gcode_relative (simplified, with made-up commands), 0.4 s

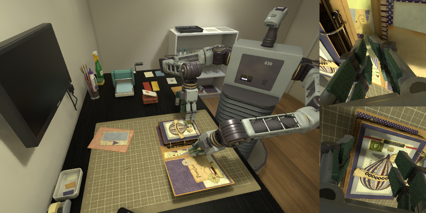R 538 -228 98, 10 9 -99, 70 70 13, 68. L 683 -113 27, -6 -51 -86, 50 73 -47, 14. Camera 1170 17 626, -67 -45 -59, -56 83 0

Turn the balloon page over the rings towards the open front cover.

T1 G91 G1 X-0.5 Y2.1 Z-8.1 A0.2 B0.3 C0.4 S67.7
T2 G91 G1 X0.0 Y0.0 Z0.0 A0.0 B0.0 C0.0 S14.2
